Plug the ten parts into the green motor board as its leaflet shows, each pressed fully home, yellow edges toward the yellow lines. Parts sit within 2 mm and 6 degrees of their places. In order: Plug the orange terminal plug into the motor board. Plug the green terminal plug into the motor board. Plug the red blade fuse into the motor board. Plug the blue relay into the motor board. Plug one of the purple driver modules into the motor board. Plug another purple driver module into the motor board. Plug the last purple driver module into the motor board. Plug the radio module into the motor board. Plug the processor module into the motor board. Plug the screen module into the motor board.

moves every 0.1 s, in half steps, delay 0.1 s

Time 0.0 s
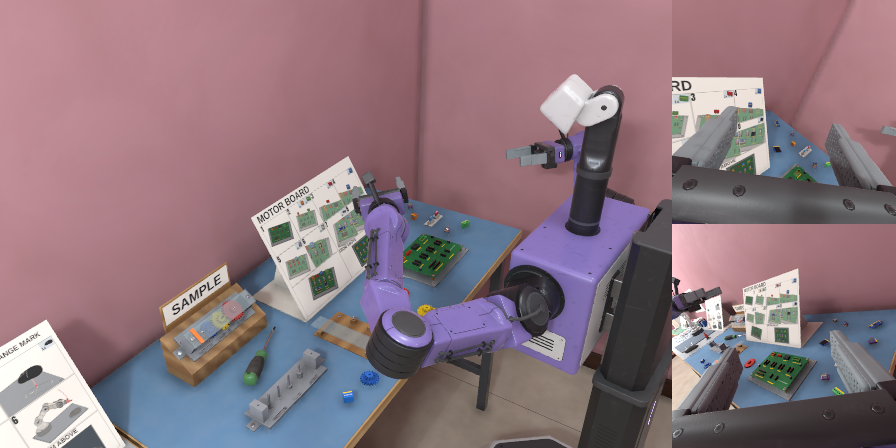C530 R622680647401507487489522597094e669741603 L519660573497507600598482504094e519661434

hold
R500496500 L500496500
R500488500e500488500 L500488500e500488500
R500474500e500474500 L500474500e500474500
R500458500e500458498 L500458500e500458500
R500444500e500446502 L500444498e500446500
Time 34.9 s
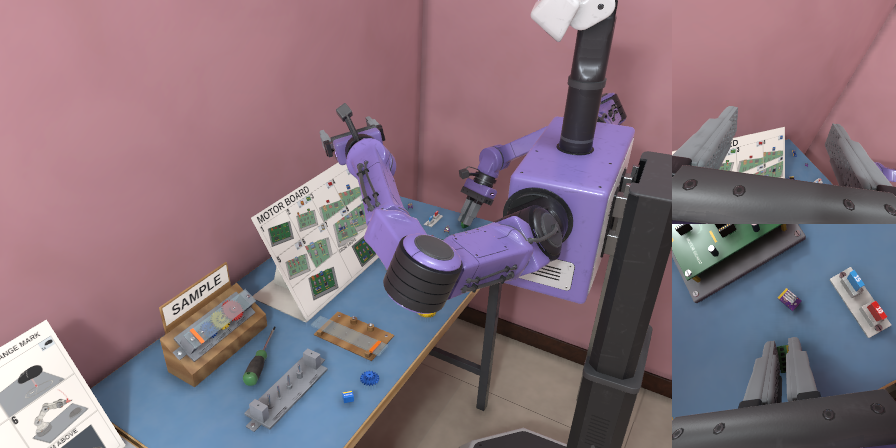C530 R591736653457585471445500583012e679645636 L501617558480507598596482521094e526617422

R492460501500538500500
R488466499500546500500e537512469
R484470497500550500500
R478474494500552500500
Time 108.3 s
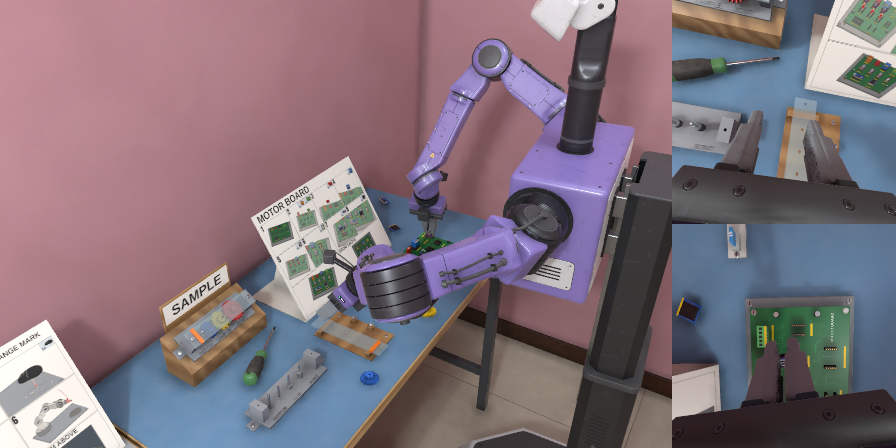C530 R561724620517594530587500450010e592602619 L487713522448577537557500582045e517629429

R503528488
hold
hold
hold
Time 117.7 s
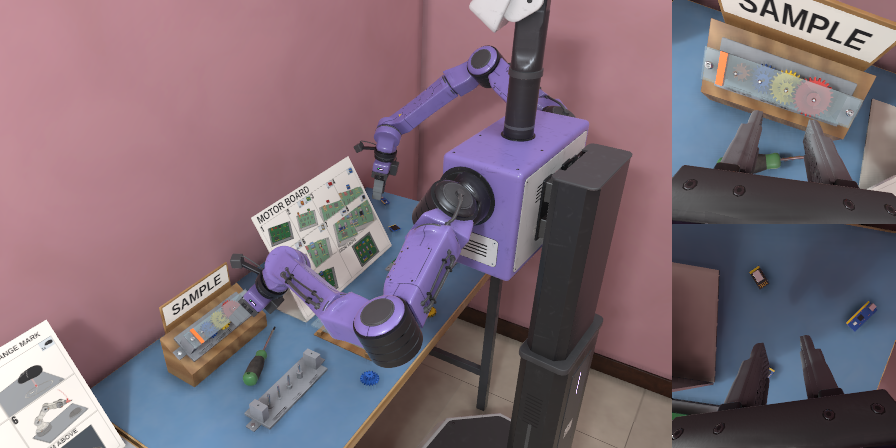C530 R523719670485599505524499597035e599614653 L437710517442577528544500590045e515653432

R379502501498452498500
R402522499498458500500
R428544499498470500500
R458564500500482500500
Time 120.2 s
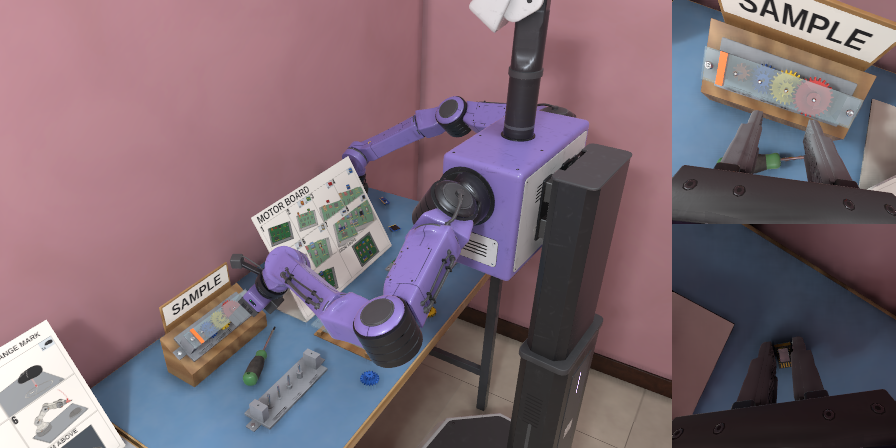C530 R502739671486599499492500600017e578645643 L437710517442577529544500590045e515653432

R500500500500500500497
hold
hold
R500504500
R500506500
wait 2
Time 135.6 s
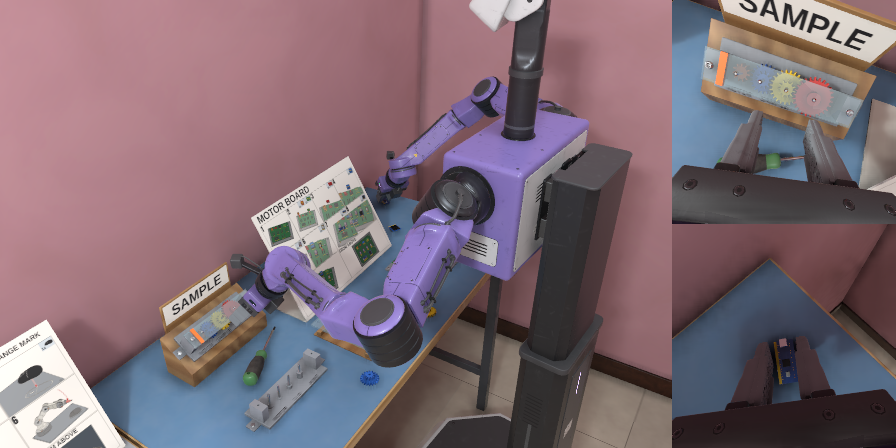C530 R532738701477579557593500538027e605637659 L437710517442577529544500590045e515652432

hold
R502498500500500500497
hold
R500500500500500500497
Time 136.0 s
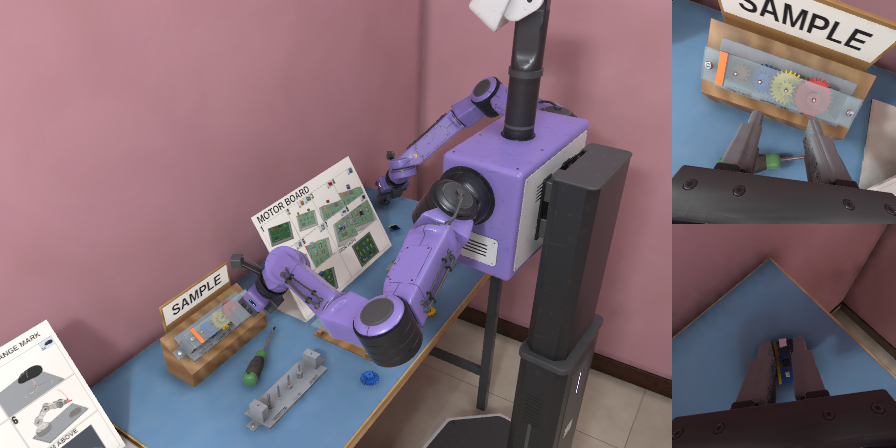C530 R532738701477579557593500538021e605637659 L437710517442577529544500590045e515652432

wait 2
R500506500
R500512500
R500514500
hold
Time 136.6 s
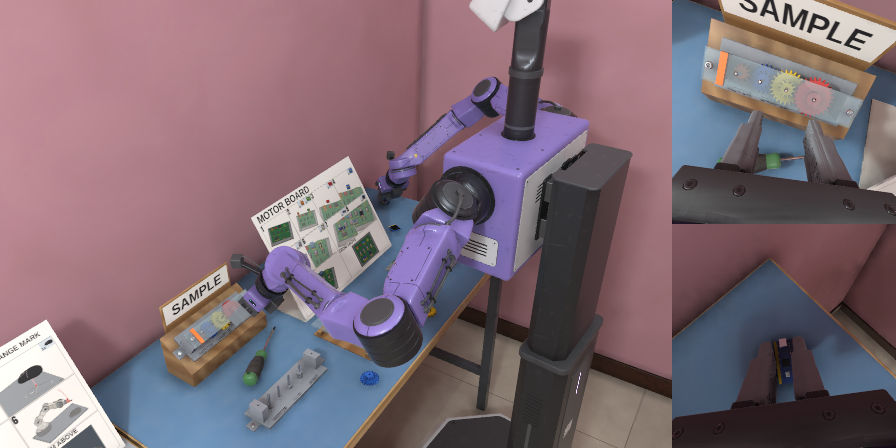C530 R532738701477579557593500538021e605637659 L437710517442576529544500590045e515652432

hold
R500510500
hold
hold
R500486498498496500490
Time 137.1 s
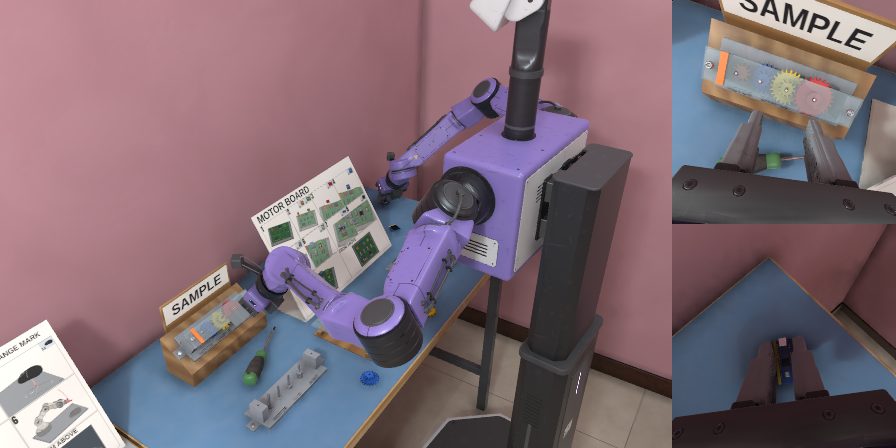C530 R532739701477579557593500538021e605638659 L437710517442576529544500590045e515652432

R500462496498490500490
R502438484500476500490
R505424468500464500500
R509430449500454500500
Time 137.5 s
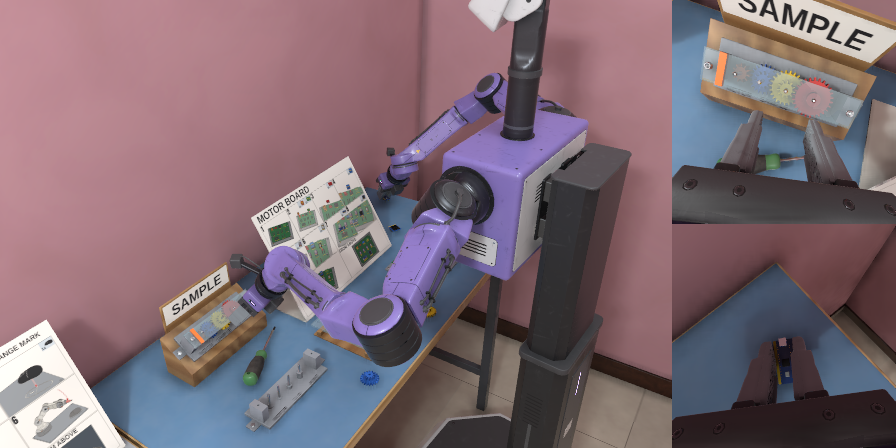C530 R532733700473579555590500544020e607635660 L437710517442577528544500590045e515652432

R512440433500450500500
R514456419500448500500
R516468411500448500500
R519478405500448500500
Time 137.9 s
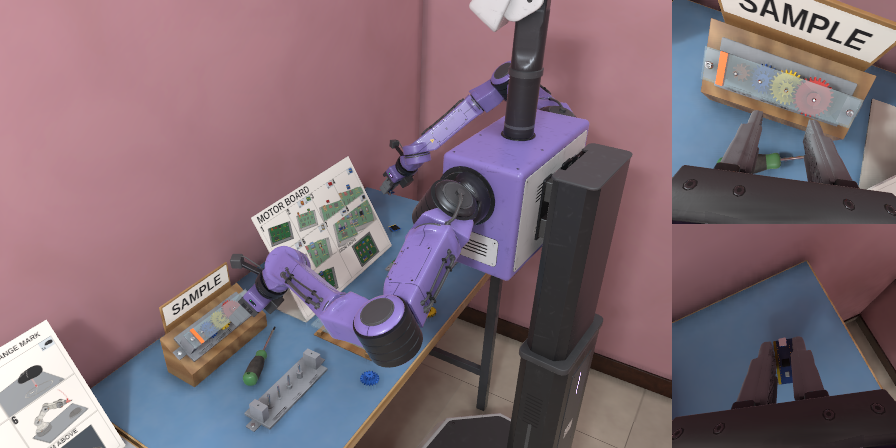C530 R534724690460579546575500566020e619627661 L437710517442577529544500590045e515652432

R521484404500448500500
R521490402500448500500
R522494400500448500500
R522496400498448500500
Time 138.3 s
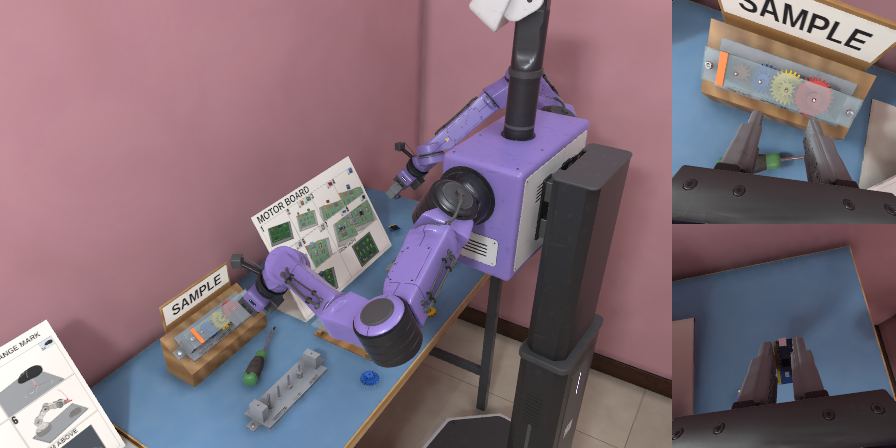C530 R537721675448579534554500584020e628624661 L437710517442577529544500590045e515652432

R522500400498448500500
R522500400498448500500
R524500400500448500500
R524500400500448500500
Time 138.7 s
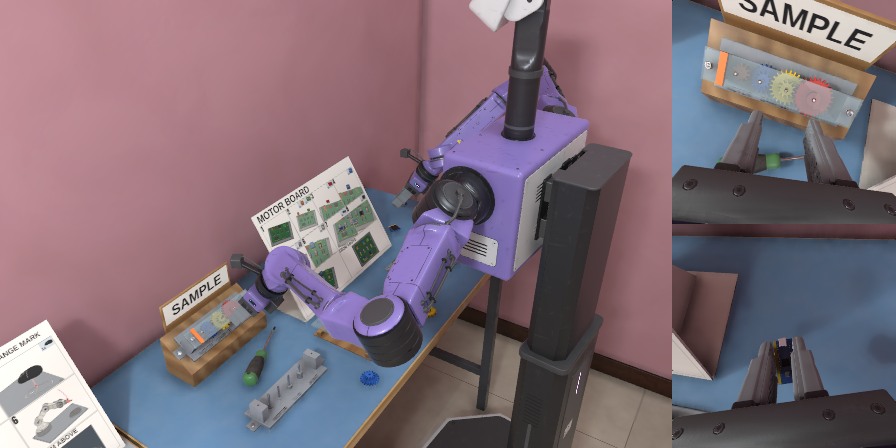C530 R540721659441579518529500596020e635623661 L437710517442577529544500590045e515652432

R525500400500448500500
R525502400500446500500
R525502400498446500500
R525500400498448500500
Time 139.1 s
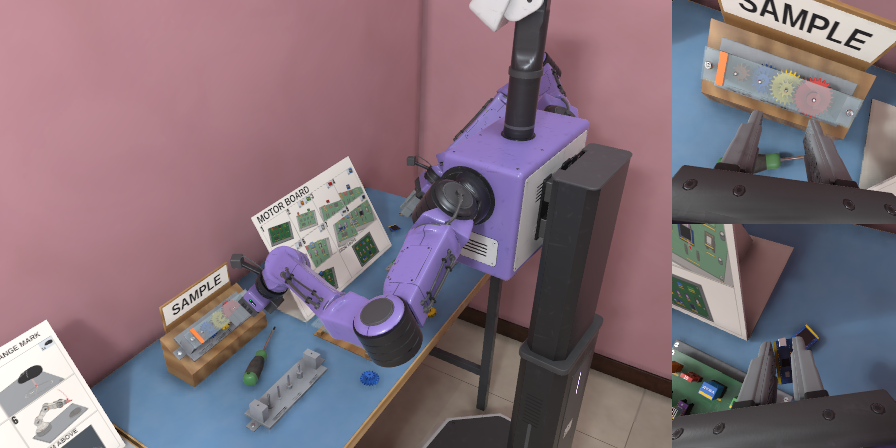C530 R544721642439579499497499600020e637621660 L437710517442577529544500590045e515652432

R527500400498448500500
R527500400500448500500
R529502400500448500500
R529502400500448500500
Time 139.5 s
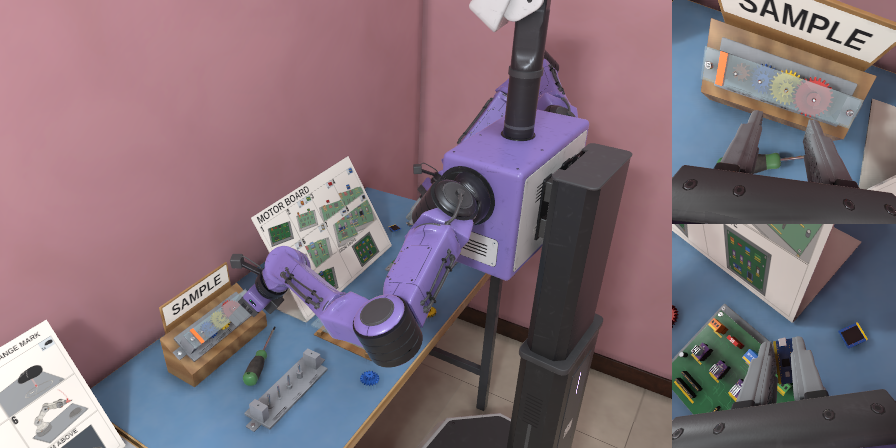C530 R548721628441579484473500596020e635618659 L437710517442577529544500590045e515652432

R529504400498448500500
R529506400498448500500
R531508401500448500500
R531510403500448500500
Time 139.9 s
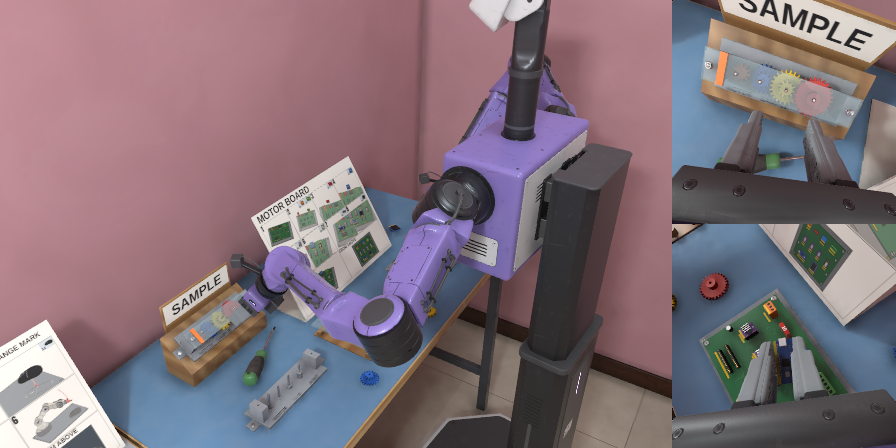C530 R552722613447579468448500585020e629615659 L437710517442577529544500590045e515652432

R531514404500448500500
R529524410498450500500
R525532424498454500500
R519538448498466500500
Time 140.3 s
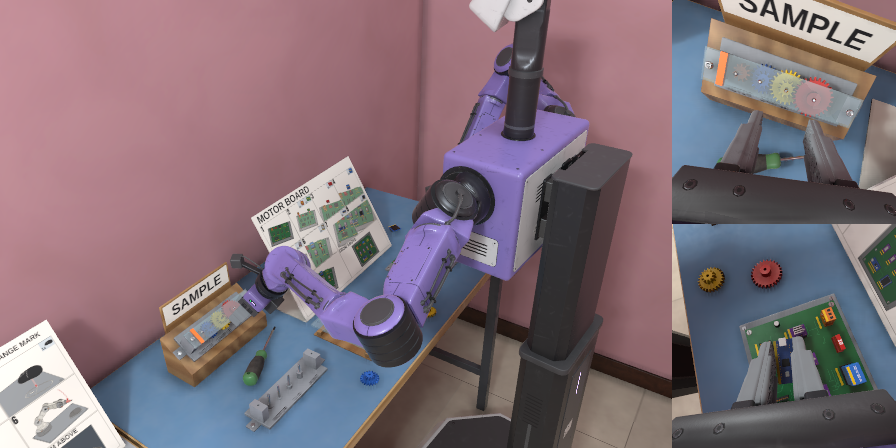C530 R557724598458579455427500568020e619615659 L437710517442577529544500590045e515652432

R511536471500478500500
R507526487
hold
R502506498500498500500
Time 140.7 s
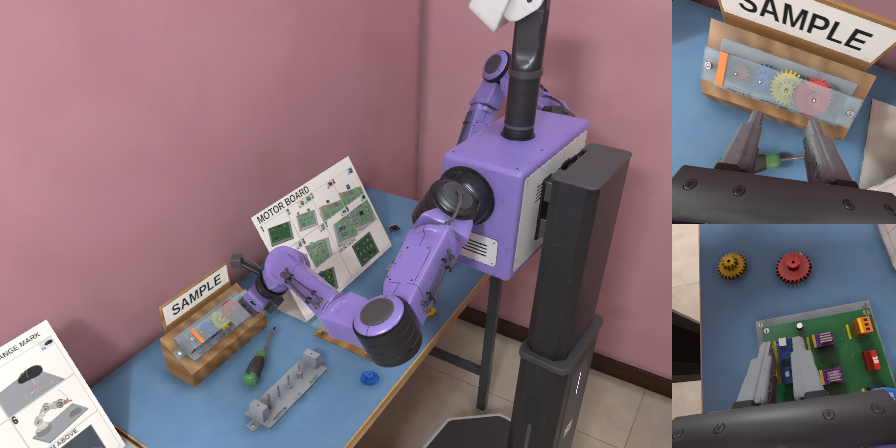C530 R559729593464579450419500558020e612619659 L437710517442577529544500590045e515652432

hold
hold
hold
R498502500496500504500
R498504500493500505500
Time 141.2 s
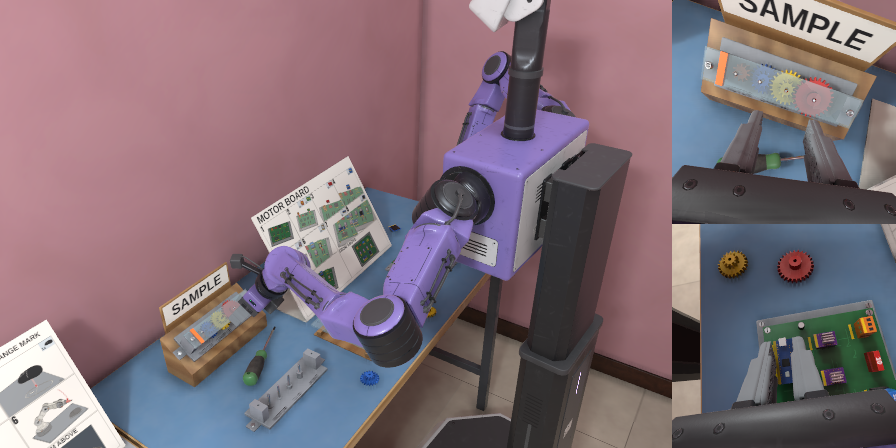C530 R559730593464579450418500558020e611620659 L437710517442577529544500590045e515652432

R500506500491500505500
R502508502
R502508504
R502506504500500500500
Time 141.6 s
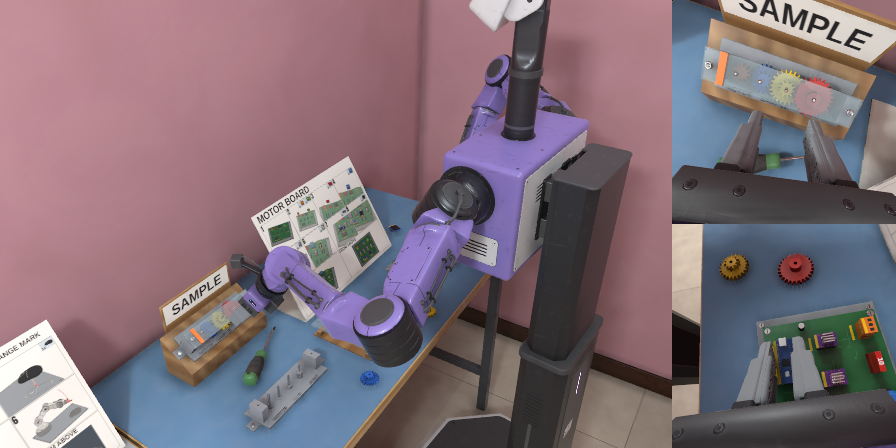C530 R559731593463576447418500558020e614622660 L437710517442577529544500590045e515652432

R502508504504500496500
R500510502509500495500
R500512502509500495500
R500514500
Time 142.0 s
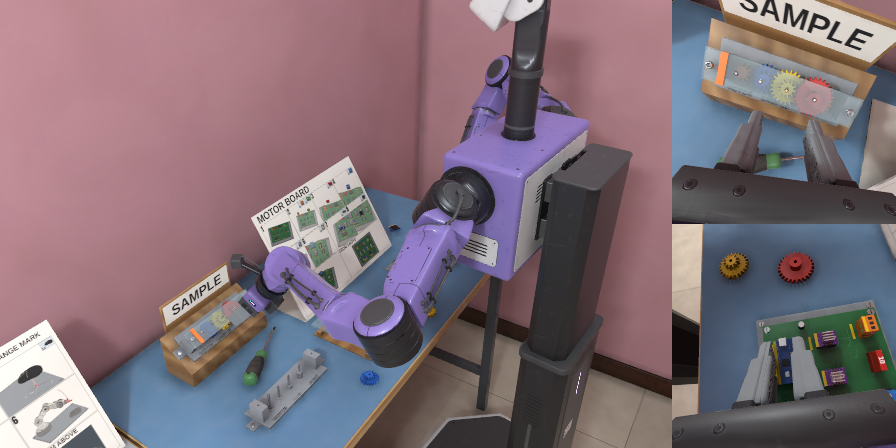C530 R559731593463576447418500557020e613622660 L437710517442576529544500590045e515652432

hold
hold
hold
hold
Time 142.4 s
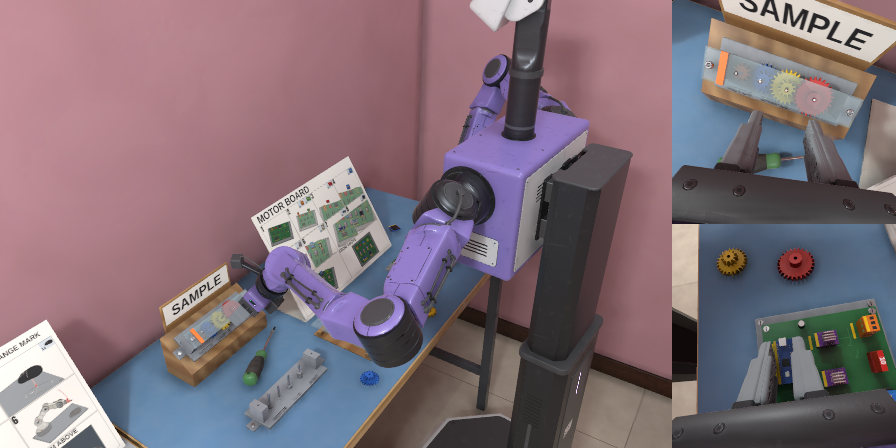C530 R559732593464578449418500557020e612622659 L437710517442576529544500590045e515652432

R500516502
R500522502
R500522502
R500518502
hold
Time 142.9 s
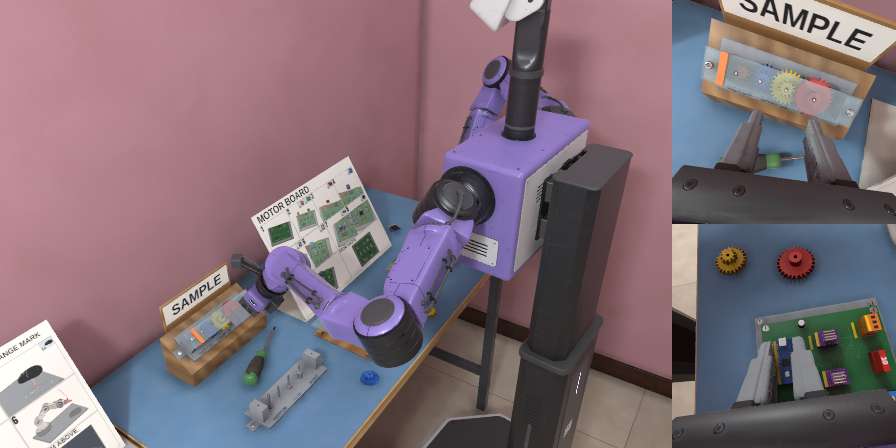C530 R559732593464578449418500557020e612623660 L437710517442576529544500590045e515652432

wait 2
R500510502
R500504502502502496511
R500502502
hold
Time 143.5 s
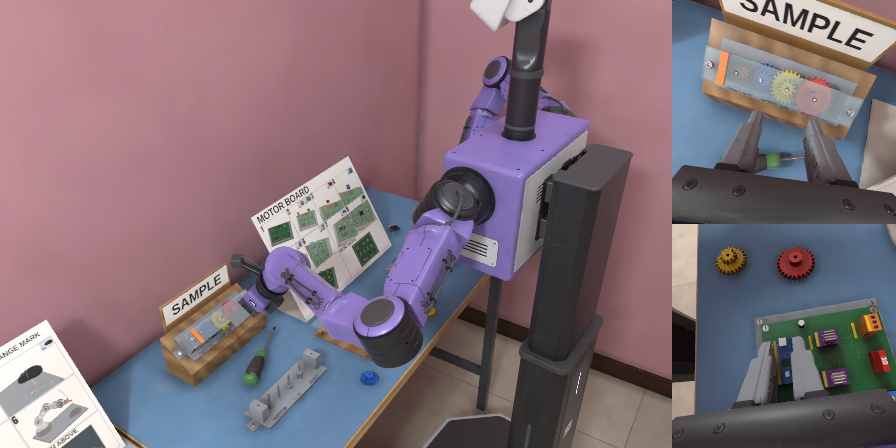C530 R559732593464578449418500557020e612623660 L437710517442576529544500590045e515652432

hold
R500494498
R500484498
R500470502
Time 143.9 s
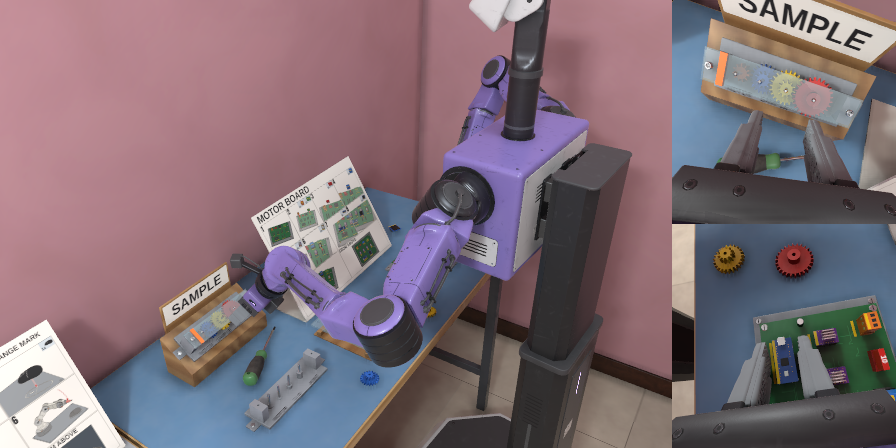C530 R559733593464579450418500558031e611622659 L437710517442577529544500590045e515652432

R495458514502504498500
R489452531504508496505
R476456562507514493500
R465464593509520489507
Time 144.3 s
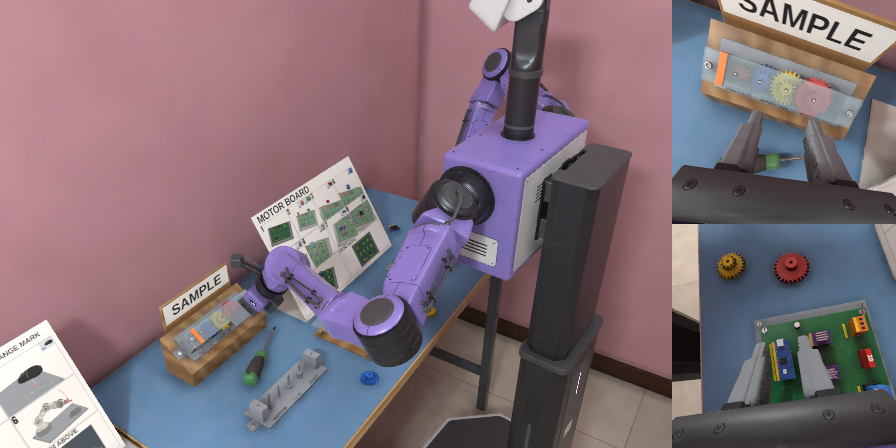C530 R558727595464579451419500559036e611616658 L437710517442577528544500590045e515652432

R453474620511524487500
R447484632513528485507
R445492637513528485500
R447498640513528485500e450464459
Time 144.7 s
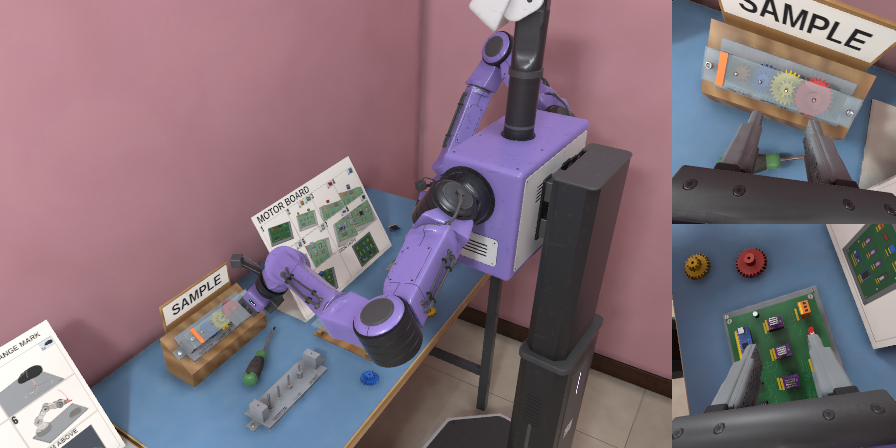C530 R552723611464584459427502568050e608603652 L437710517442576529544500590045e515652432

R447502640513528485500e445478463
R447506640513528485500
R449514634513528485500
R454522624513526487500
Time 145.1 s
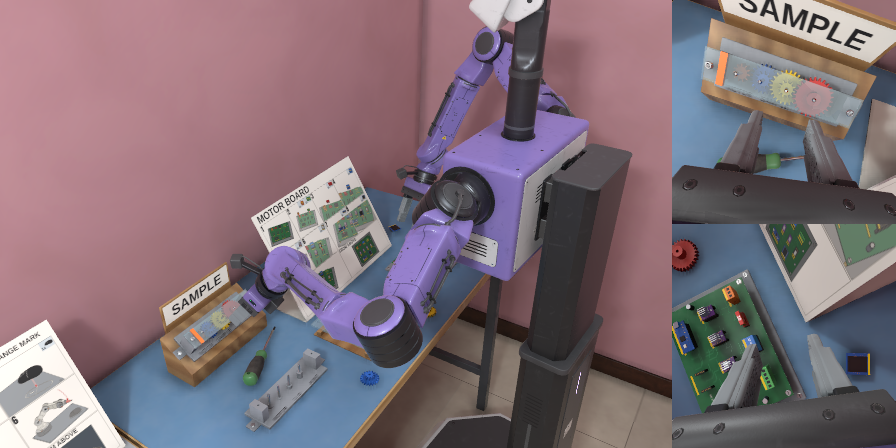C530 R544723632466589470438502579050e599598646 L437710517442577529544500590045e515653432

R460530603513522489500
R470540580511518491500
R481542550
R491540527504508496500
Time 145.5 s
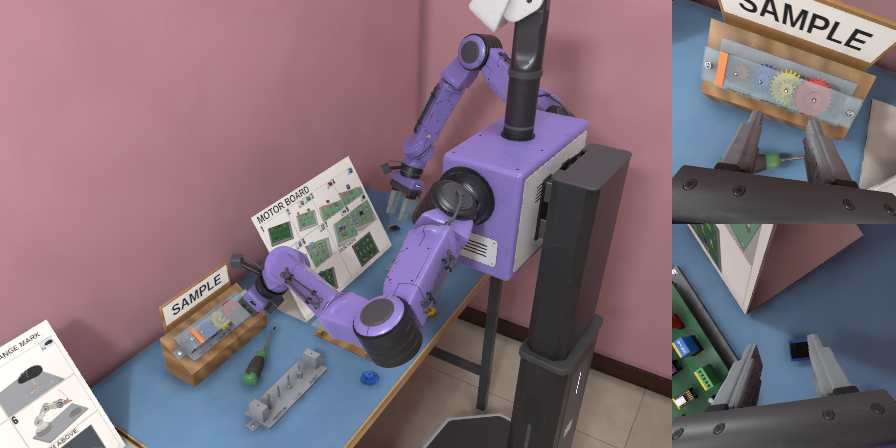C530 R537727650469593480449501586050e590602642 L437710517442577529544500590045e515652432

R497528512
R500516504
hold
hold
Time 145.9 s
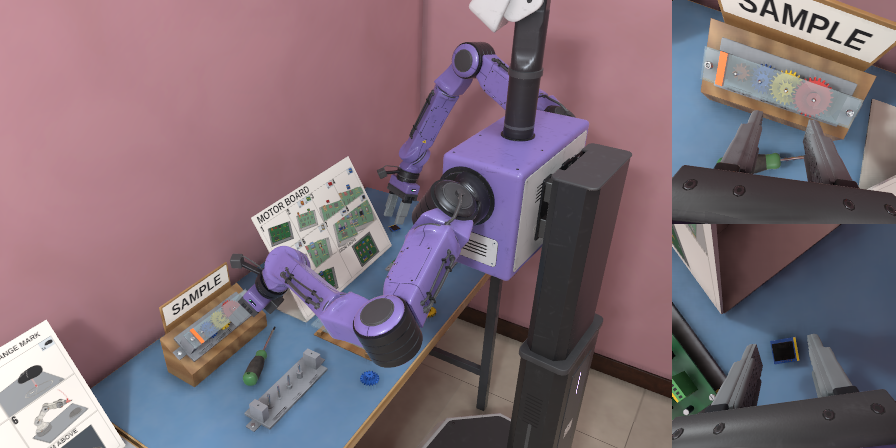C530 R536732653470594483452501588050e587606643 L437710517442577529544500590045e515652432

hold
R502520498502500500497
R502538496
R502544496
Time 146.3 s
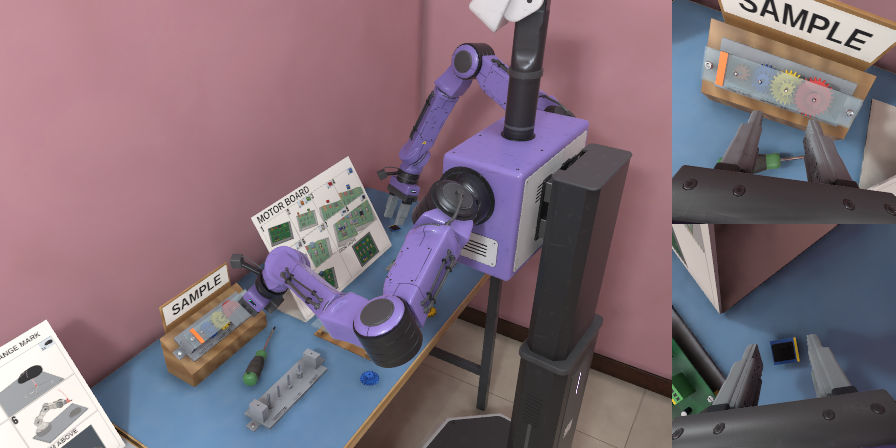C530 R536734653470594483452500587047e587608644 L437710517442577529544500590045e515652432

R500536500500500500497
R500520500
R500510500500500500497
R500502500
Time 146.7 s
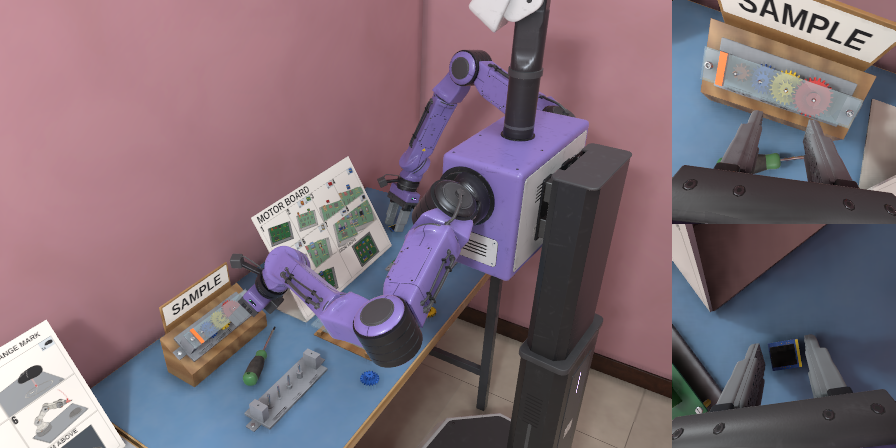C530 R536739653470594483451500587041e586611645 L437710517442577529544500590045e515652432

R500500500500500500497
hold
R500500500500500500497
hold
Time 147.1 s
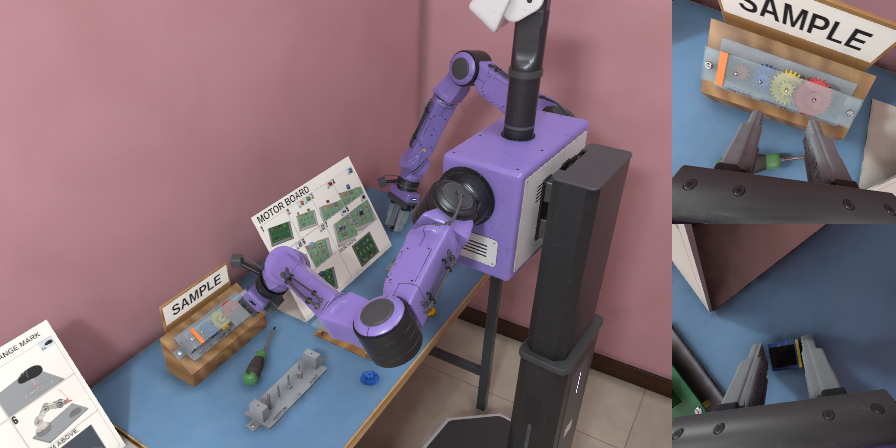C530 R536739653470594483451500587035e586612645 L437710517442577529544500590045e515652432

R500500500500500500497
hold
R500500500500500500497
hold
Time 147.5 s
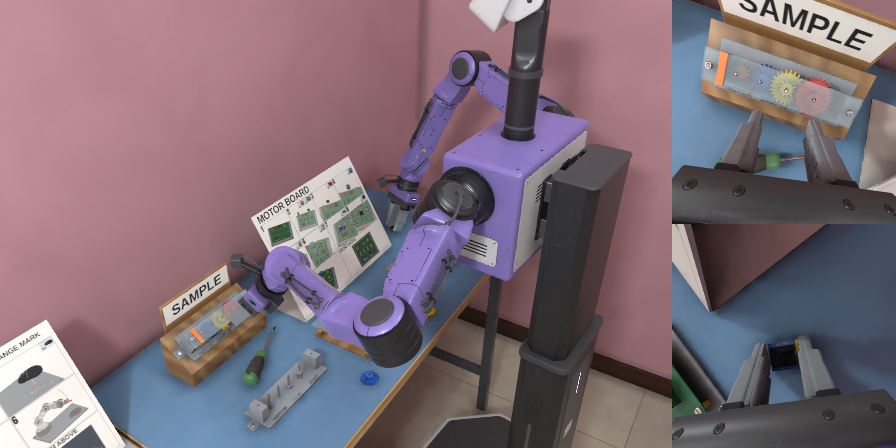C530 R536739653470594483451500587032e586612645 L437710517442577529544500590045e515652432

hold
R502506500
R502512500
R500514500
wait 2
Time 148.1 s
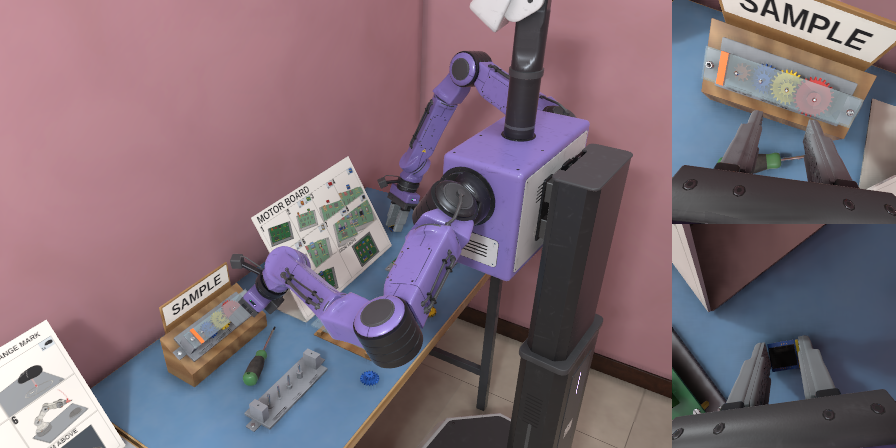C530 R536740653470594484451500587032e586613645 L437710517442576529544500590045e515652432

hold
hold
R502488500500506500490
R502470500500512500490
R502456500500526500490
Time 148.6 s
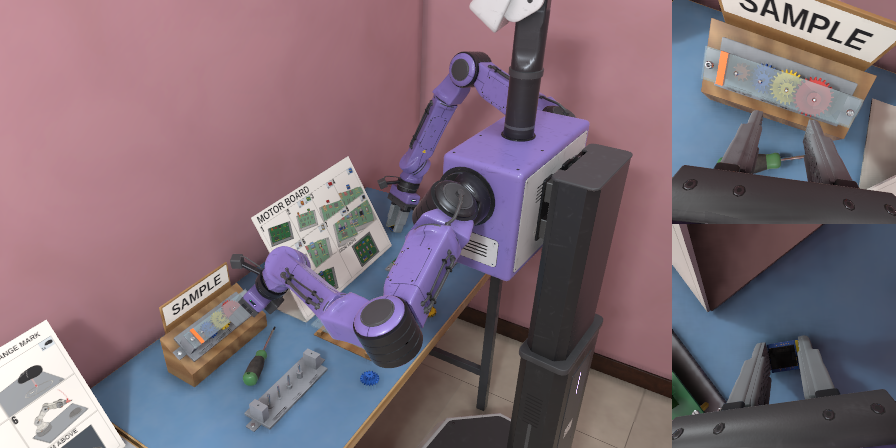C530 R536739653470594484453500589031e586611645 L437710517442577529544500590045e515653432

R502450498500538500500
R505454492500548500500
R509458489500550500500
R513464485500552500500
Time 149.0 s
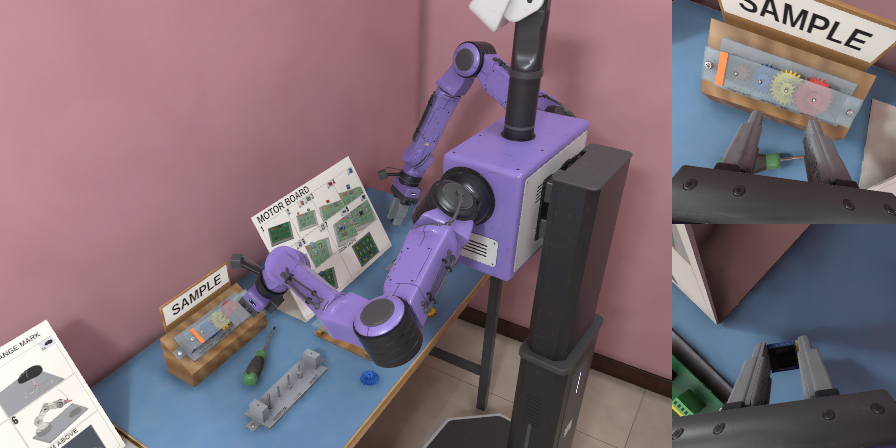C530 R537731652467594491474500597031e588604643 L437710517442577529544500590045e515652432

R516466481500554500500
R518470478500554500500
R521474474500554500500
R523480472500554498500
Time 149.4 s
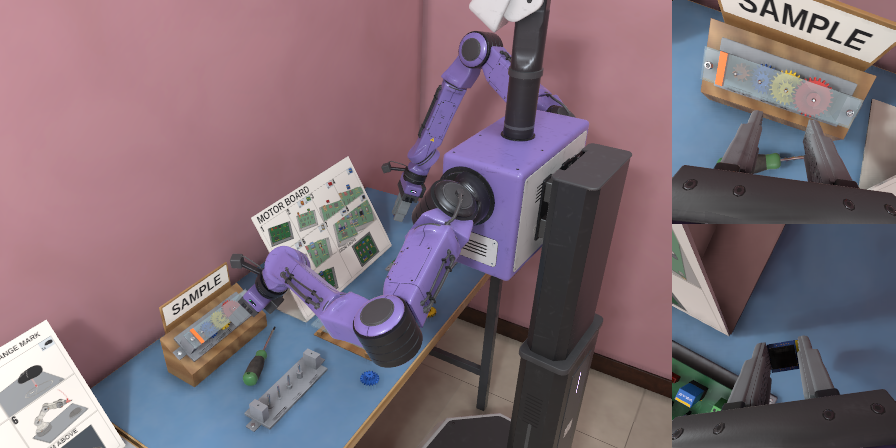C530 R539727649465594500499500600031e591599641 L437710517442577529544500590045e515652432

R525482470498554498500
R525486470500552500500
R527488468500552500500e527496513
R527490468500552500500
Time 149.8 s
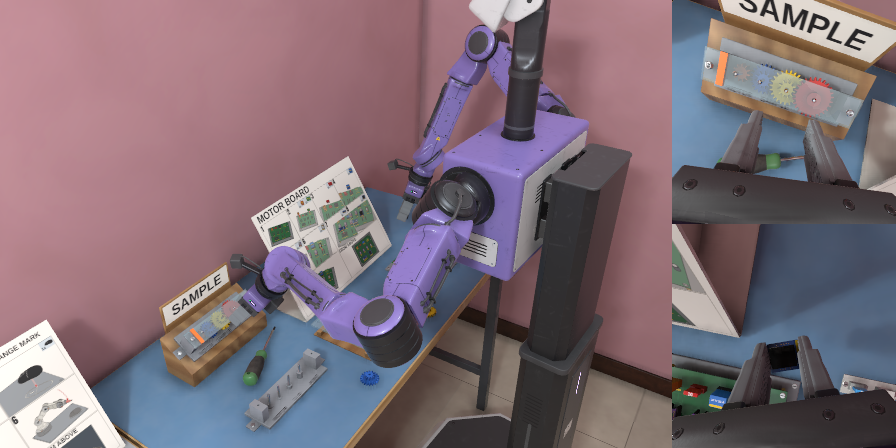C530 R543724645467594510528500596031e595596642 L437710517442577529544500590045e515652432

R527490468500554500500
R527494466500554500500
R527496466500554500500
R529496467500552500500
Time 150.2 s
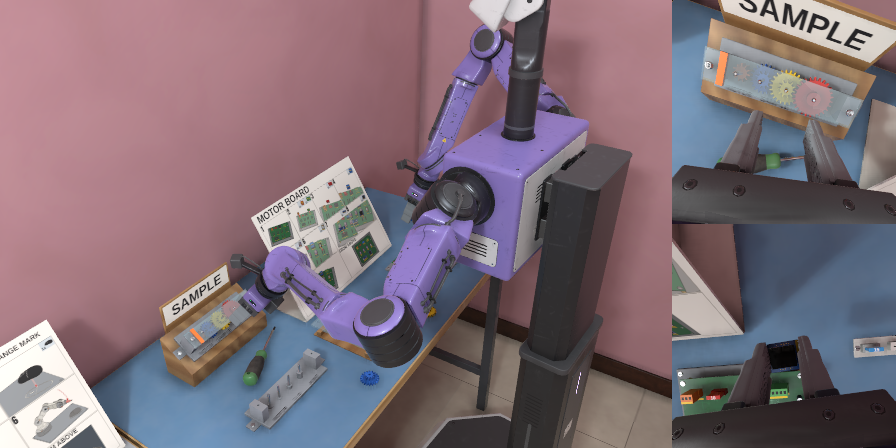C530 R547723640471594519554500584031e598596644 L437710517442577529544500590045e515653432

R529496467500554500500
R529498467500554500500e488508499
R529500465500554500500
R529500465500552500500
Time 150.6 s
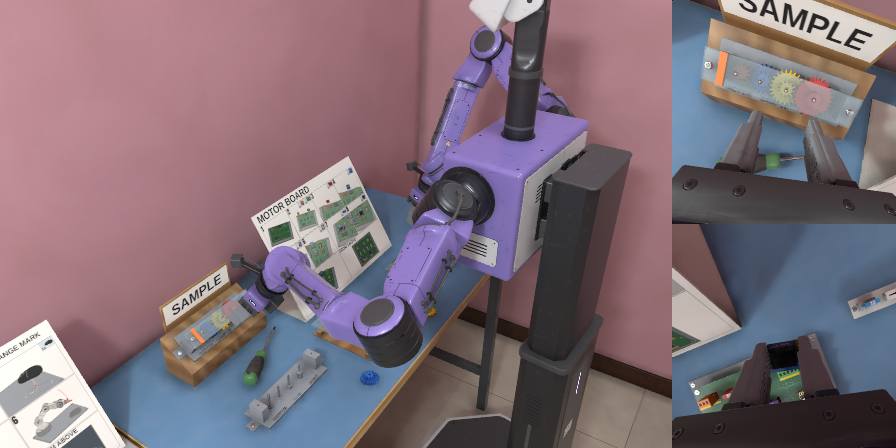C530 R551722635478594526576500565031e598598645 L437710517442577529544500590045e515653432

R529500465500552500500
R529502465500554500500
R529502465500554500500
R529502465500554500500
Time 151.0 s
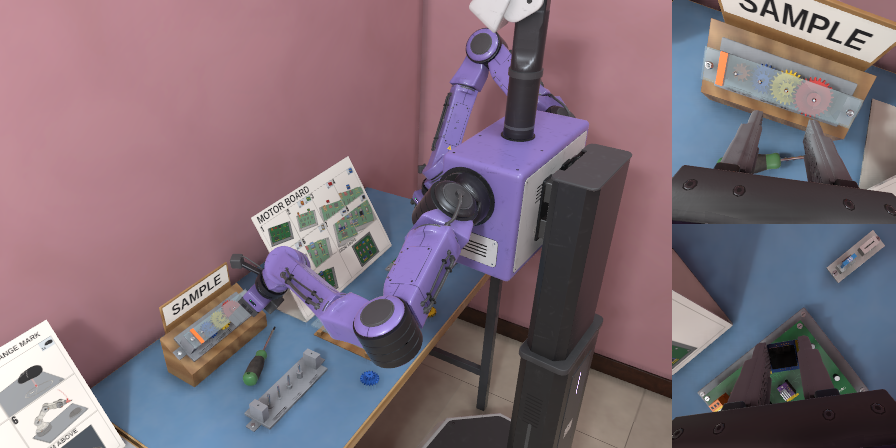C530 R555722629486594531591500541031e596600645 L437710517442577529544500590045e515653432

R529502465500552498500e476516496
R529504465500554498500e474516496
R530504463500554500500
R530504463500554500500
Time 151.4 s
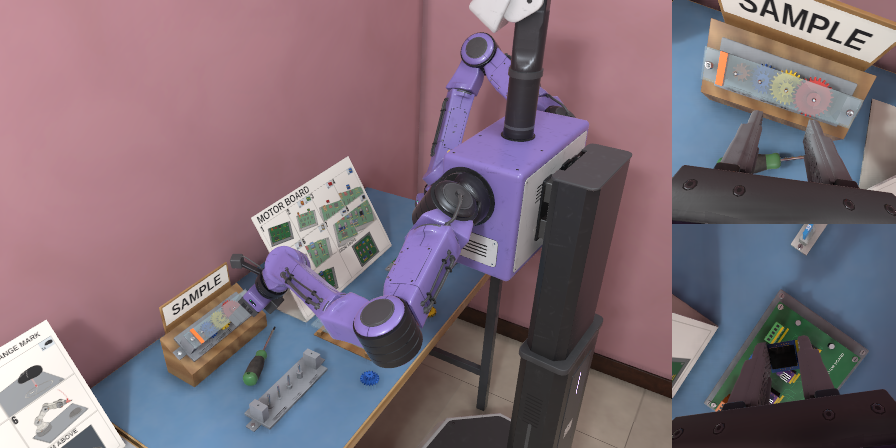C530 R560723624496594534599500513031e592603644 L437710517442577529544500590045e515653432

R532506463500552500500
R530508463500552500500
R530510463500554500500
R530512463500554500500
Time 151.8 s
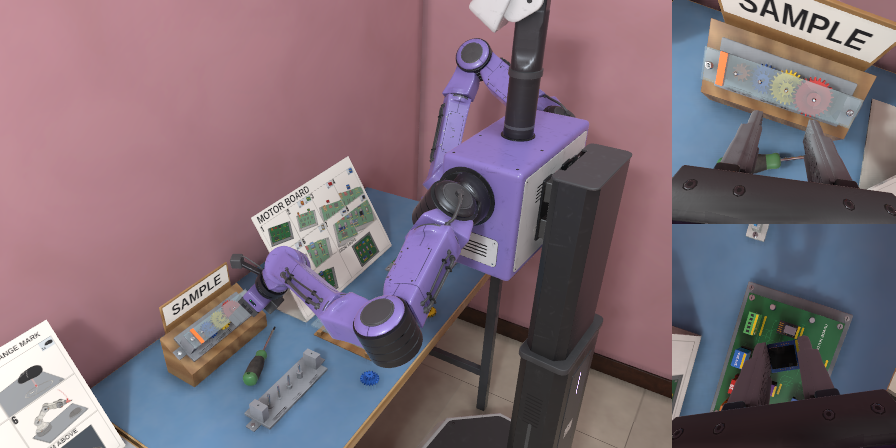C530 R565724618505594534599500484031e589606645 L437710517442577529544500590045e515653432

R527514464498554500500
R527520466498552500500
R523526470498552500500e487540507
R518532480500542500500e485540505
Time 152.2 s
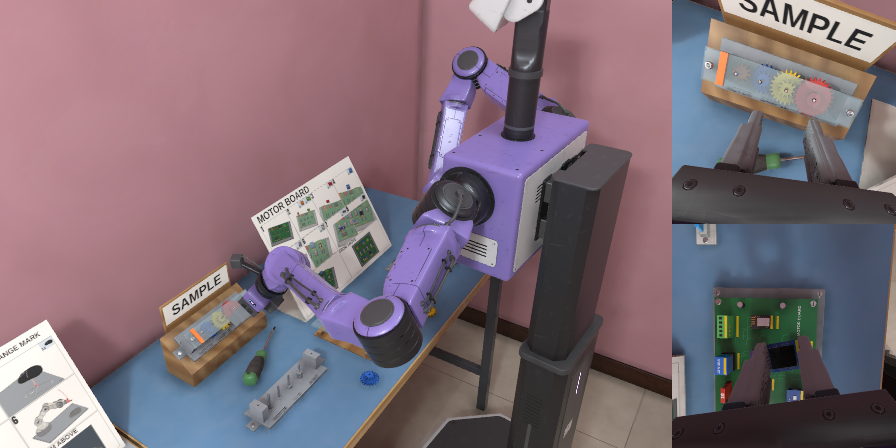C530 R569726612515594531590500457031e587612646 L437710517442577529544500590045e515653432

R509534487500528500500
R505526494500516500500
hold
hold
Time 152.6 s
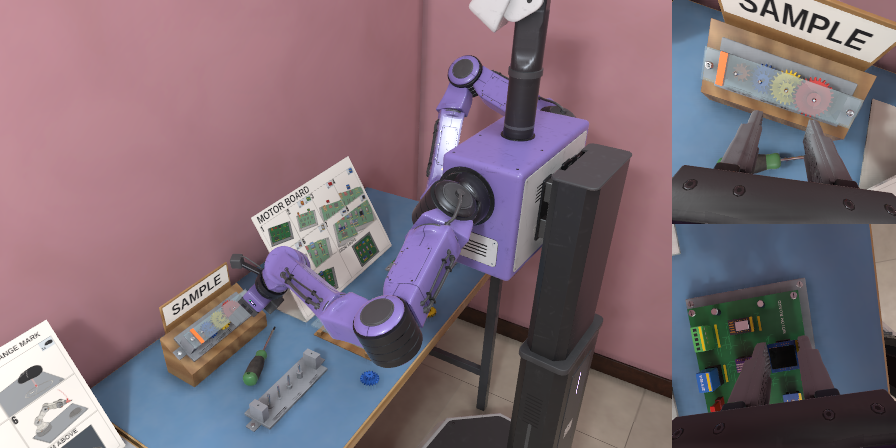C530 R571731610520594528582500443031e585618647 L437710517442577529544500590045e515652432

hold
hold
R498502500493500491500
R498504498487500485500
R498508500487500485500
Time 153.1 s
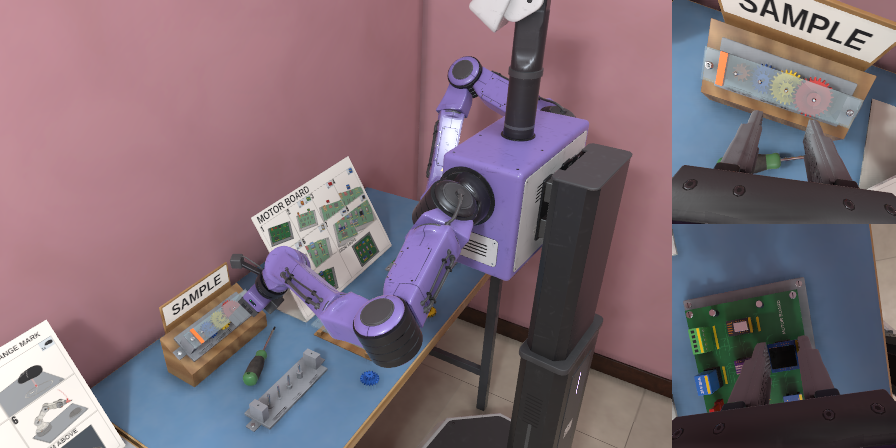C530 R571731610521594528582499442031e585619647 L437710517442577529544500590045e515652432

R500510500493500489500
R498508502
R496506502500500500500
R496506502505500509500
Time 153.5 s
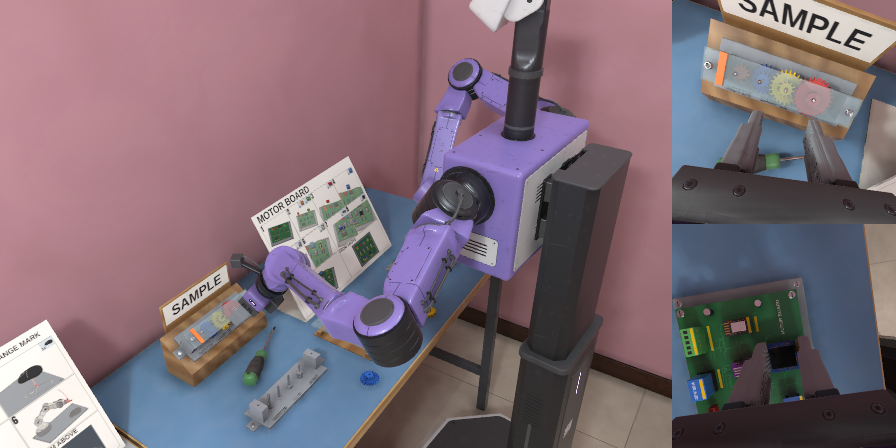C530 R570732610527593523581490442031e585620648 L437710517442577529544500590045e515652432

R498508500510500517500e498506500
R498510500510500517500e502516504
R500512498e503524506
hold
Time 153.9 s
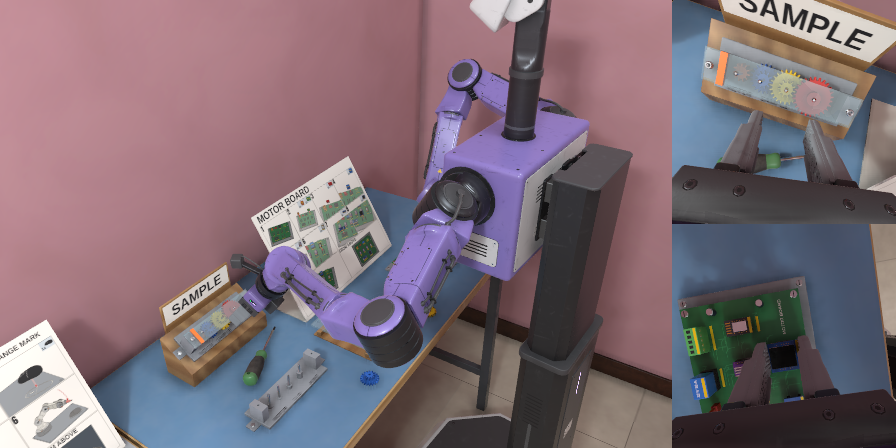C530 R570733610522594527582498442031e585621647 L437710517442576529544500590045e515653432

hold
hold
hold
hold
